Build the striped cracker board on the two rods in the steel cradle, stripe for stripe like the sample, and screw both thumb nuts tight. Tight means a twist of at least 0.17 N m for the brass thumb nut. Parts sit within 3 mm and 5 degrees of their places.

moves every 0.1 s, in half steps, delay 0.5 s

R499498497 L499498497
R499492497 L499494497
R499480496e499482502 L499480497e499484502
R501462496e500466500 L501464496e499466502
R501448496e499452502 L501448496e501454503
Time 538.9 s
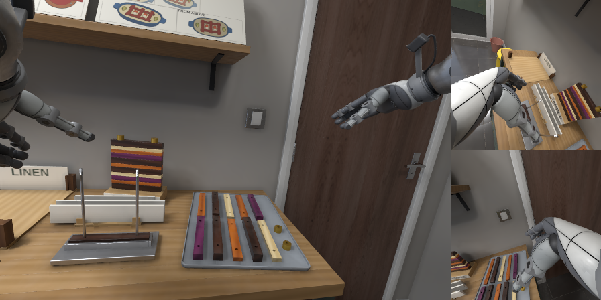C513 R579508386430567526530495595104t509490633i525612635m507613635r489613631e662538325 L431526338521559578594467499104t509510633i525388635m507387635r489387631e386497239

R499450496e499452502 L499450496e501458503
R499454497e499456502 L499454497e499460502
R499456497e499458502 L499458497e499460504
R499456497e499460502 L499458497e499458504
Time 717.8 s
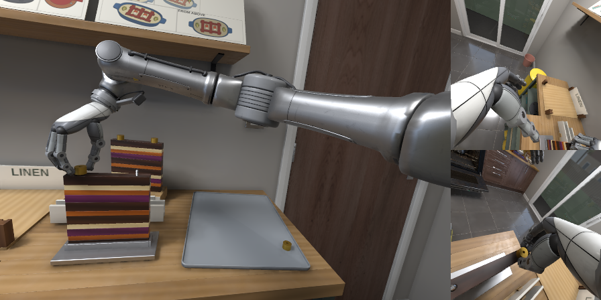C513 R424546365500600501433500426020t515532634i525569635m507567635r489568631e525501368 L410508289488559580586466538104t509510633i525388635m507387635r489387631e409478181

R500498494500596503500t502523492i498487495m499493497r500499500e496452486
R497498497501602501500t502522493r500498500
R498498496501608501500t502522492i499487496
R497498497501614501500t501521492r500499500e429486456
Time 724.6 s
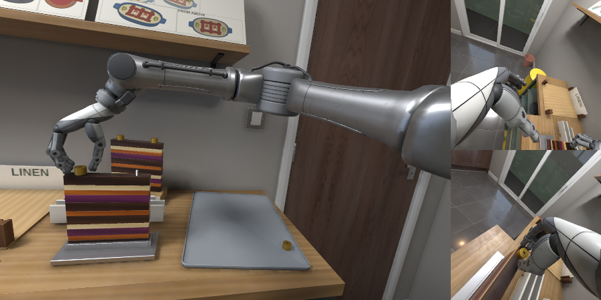C513 R425546365500600502416501446028t515529634i525572635m507573635r489573631e532497372 L410508289488559580586467538104t509510633i525388635m507387635r489387631e409478181

R507498498500602500500t502521493i498486496m499496498r500499500e567440527
R505496494499598501500t503531488i497481494m499492497r500497500
R503498494499596501500t503528489r500497500
R500498494500596503500t502526490i498481493m500495498e504474496
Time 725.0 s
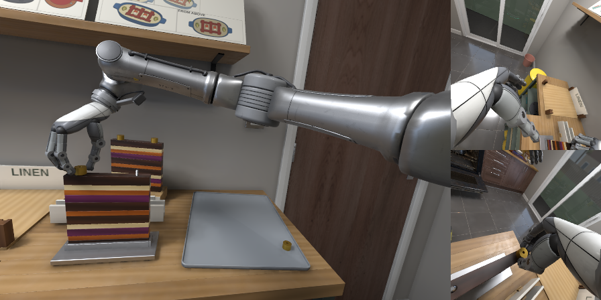C513 R424546365500600501426501432020t515531634i525569636m507566635r489567631e527500370 L410508289488559580586466537104t509510633i525388635m507387635r489387631e409478181

R498498496500598503500t502524491i498483494m500497499r500498500
R499498499501606501500t501521492i498486495m500498499
R497500497501612501500t501518494i498488496m500499500
R497498495501616501500t500515495i499489497m501500500e418488448
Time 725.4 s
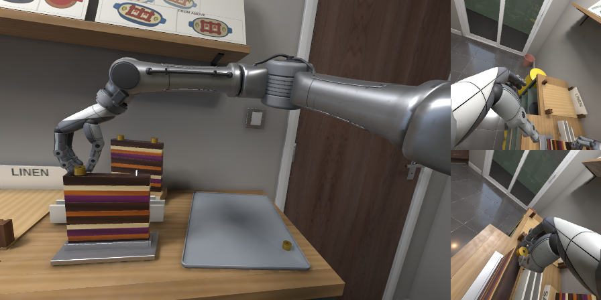C513 R425546365501600500400501496013t516536633i524567635m506563634r489563631e538487373 L410508289488559580586467538104t509510633i525388635m507387635r489387631e409478180

R497498495501618499500t500513496i499490497
R497500497501618499500t500512497i498491497
R499500499503616497500t500508498i498494498e399508415
R499500499503616497500t500503499i500498500m499500500
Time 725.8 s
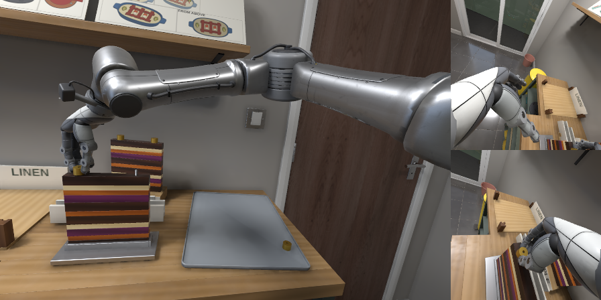C513 R425546364500600499424500565013t516535633i525567635m506563634r489561631e532485370 L411508290488559580586467538104t509510633i525388635m507387635r489387631e409478181

R500500497503606497500t500500499i501501500e405524402
R501500496501568499500m500501500r500501500
Rt500499500i500501500r500502500
Ri500501500m501501500
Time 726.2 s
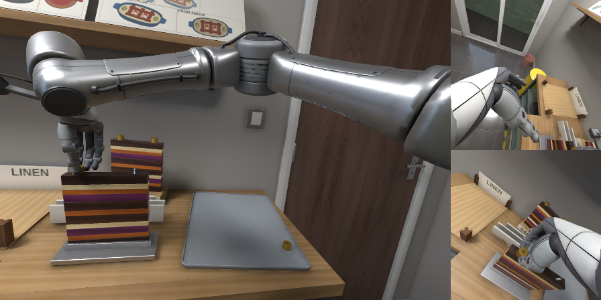C513 R424546364499600499486501599014t516535634i525567635m507564634r489561631e519484360 L410508289488559580586467538104t509510633i525388635m507387635r489387631e409478181

Rt500497500i500503500m500503500r500504500
Rt499494500i499507499m500507500r500508500
R501500499500476500500t499495500i499507499m500508500r500510500
R501498499500432500500i498505499m500506500r500509500e547478550
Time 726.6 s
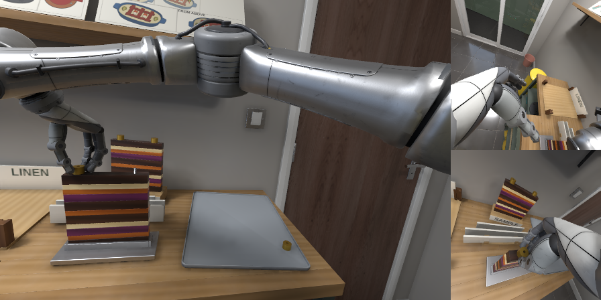C513 R424546364500600500544500590018t516533633i526569636m506566635r489562631e503486345 L410508289488559580586466538104t509510633i525388635m507387635r489387631e409478181

R506498500500400500500i499500500r500505500
R510496501499386501500t500500501m500500501
R509498502499384501500t500500501i500497501m500498501e592494577
R504498501499384501500m500498500e589504569
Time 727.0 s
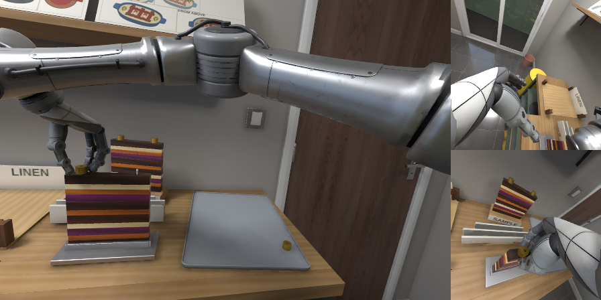C513 R424546364500600500543500590028t515529633i526574635m506572635r489568631e502487344 L410508289488559580586467538104t509510633i525388635m507387635r489387631e409478181

R503498500497384503500
R503498500496384502500e575518551
R506498503496390502500
R504496504497398503500
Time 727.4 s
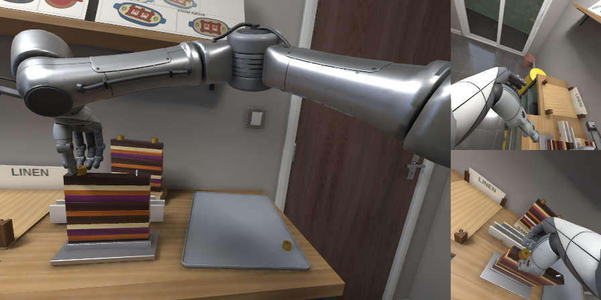C513 R424546364501600501464500593032t515527634i524575635m506576636r489575631e521482361 L411508289488559580587467537104t509510633i525388635m507387635r489387631e409478181

R504496504497402503500
R501496501497406503500
R499496501497408503500t500501500i500498500r500499500e472586504
R500498503497404500500t501504500i500495500m500496500r500496500
